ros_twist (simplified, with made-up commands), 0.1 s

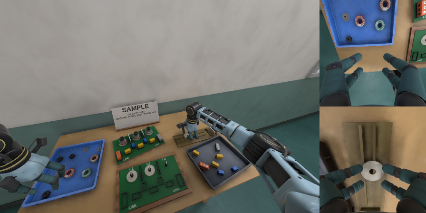R 556 -286 19, 0 0 -100, 99 11 0, 33, tips 19 -25 110, 19 25 110, -19 25 109, -19 -25 109. L 347 324 176, 0 0 -100, 0 -100 0, 44, tips 19 30 131, 19 -30 131, -19 -30 131, -19 31 131. Base. Camera 140 -16 587, 80 -15 -58, -19 -98 0

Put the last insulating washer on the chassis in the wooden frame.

right_twist: {linear: {x: 0.001, y: 0.002, z: -0.022}, angular: {x: 0.00, y: 0.00, z: 0.00}}
right_gripper: {position: 0.034}
right_thumb: {thumb_x: 0.000, thumb_y: 0.000, thumb_z: 0.000}
right_index: {index_x: 0.000, index_y: 0.000, index_z: 0.000}
right_middle: {middle_x: 0.000, middle_y: 0.000, middle_z: 0.000}
right_ring: {ring_x: 0.000, ring_y: 0.000, ring_z: 0.000}
left_twist: {linear: {x: 0.000, y: 0.000, z: 0.000}, angular: {x: 0.00, y: 0.00, z: 0.00}}
left_gripper: {position: 0.044}
left_thumb: {thumb_x: 0.000, thumb_y: 0.000, thumb_z: 0.000}
left_index: {index_x: 0.000, index_y: 0.000, index_z: 0.000}
left_middle: {middle_x: 0.000, middle_y: 0.000, middle_z: 0.000}
left_ring: {ring_x: 0.000, ring_y: 0.000, ring_z: 0.000}
cmd_vel: {linear: {x: 0.000, y: 0.000}, angular: {z: 0.00}}
